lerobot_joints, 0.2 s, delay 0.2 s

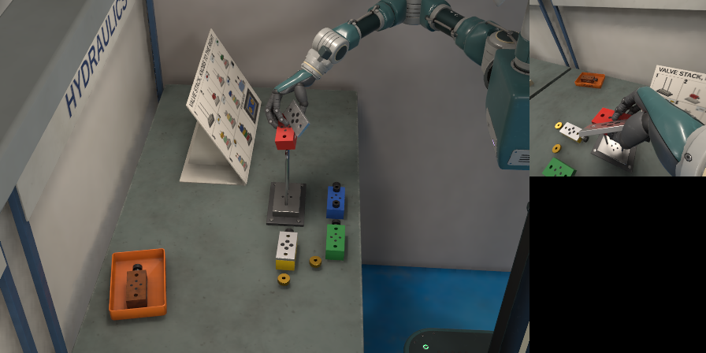R joints 89 59 -91 108 78 -39 64, 583 -95 268, -2 58 -82, 100 4 1, 25, tips 14 24 124, 20 50 120, 3 77 126, -13 74 121, -27 72 109. Torso joints 795. Base. Camera 525 1407 1334, 6 -77 -64, -100 -7 -1
{"j1.pos": 89.2, "j2.pos": 59.3, "j3.pos": -91.3, "j4.pos": 107.8, "j5.pos": 77.8, "j6.pos": -39.5, "j7.pos": 63.7, "grip.pos": 26, "thumb_x.pos": 14.4, "thumb_y.pos": 23.8, "thumb_z.pos": 123.9, "index_x.pos": 20.0, "index_y.pos": 50.5, "index_z.pos": 119.7, "middle_x.pos": 3.5, "middle_y.pos": 77.1, "middle_z.pos": 126.0, "ring_x.pos": -12.9, "ring_y.pos": 74.2, "ring_z.pos": 121.4, "little_x.pos": -27.4, "little_y.pos": 71.5, "little_z.pos": 109.3, "t1.pos": 794.6, "forward.pos": 0.0, "left.pos": 0.0, "turn_left.pos": 0.0}

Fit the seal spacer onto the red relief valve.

{"j1.pos": 87.4, "j2.pos": 66.6, "j3.pos": -88.7, "j4.pos": 106.3, "j5.pos": 89.2, "j6.pos": -37.0, "j7.pos": 48.8, "grip.pos": 10, "thumb_x.pos": 15.8, "thumb_y.pos": 62.2, "thumb_z.pos": 107.8, "index_x.pos": 19.7, "index_y.pos": 50.1, "index_z.pos": 119.2, "middle_x.pos": 5.1, "middle_y.pos": 53.1, "middle_z.pos": 116.3, "ring_x.pos": -11.9, "ring_y.pos": 66.0, "ring_z.pos": 119.5, "little_x.pos": -26.9, "little_y.pos": 68.5, "little_z.pos": 108.9, "t1.pos": 795.0, "forward.pos": -0.1, "left.pos": 0.0, "turn_left.pos": 0.0}
